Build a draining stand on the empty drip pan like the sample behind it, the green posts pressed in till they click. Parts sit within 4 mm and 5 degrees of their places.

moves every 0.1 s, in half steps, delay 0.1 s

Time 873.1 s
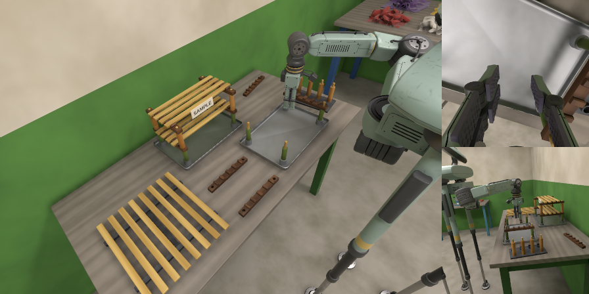C546 R555657458500600501533499594039e646605445

R424496431500462502500
R424498431500462502500e425496530
R426498431498464500500e420488525
R424496429498462500500
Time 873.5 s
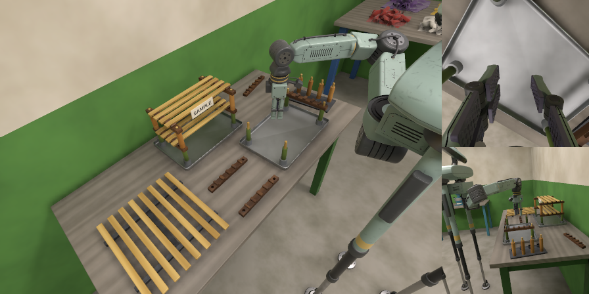C546 R538656443500600501505499600039e630604452

R426496431500462502500
R426500431500464502500e406498514
R424510431500464500500e403498510
R424522431500464500500e401506505
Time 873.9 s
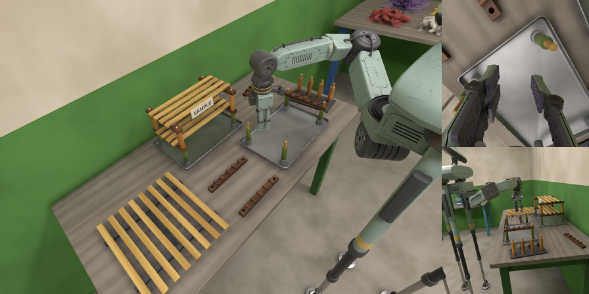C546 R519657426501600501473500596039e603602457

R426536431498464502500e402518501
R429546436498464502500e408524498
R429550436500464502500e406524492
R431552436500466502500e403526484
